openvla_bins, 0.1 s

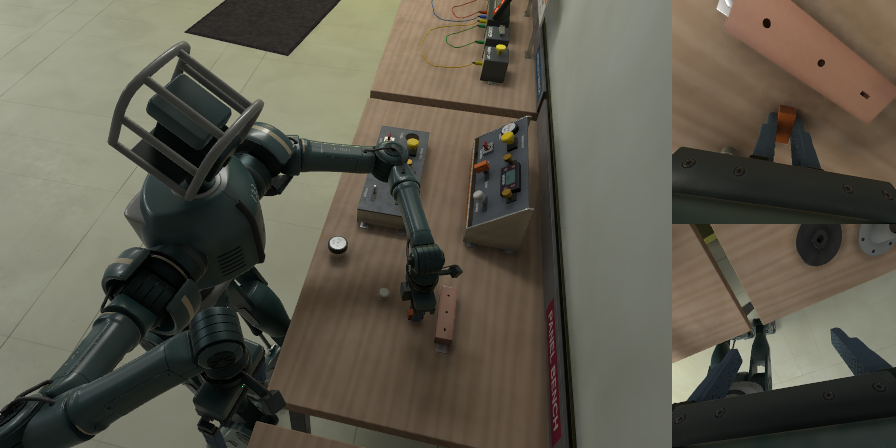R -148 284 803, 0 68 73, -40 67 -63, 110. L 196 218 1282, 0 68 73, 10 73 -67, 17. Base. Camera 1107, 0 -68 -73

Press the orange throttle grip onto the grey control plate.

128 128 128 128 128 128 255 128 124 124 128 128 128 0 128 128 128
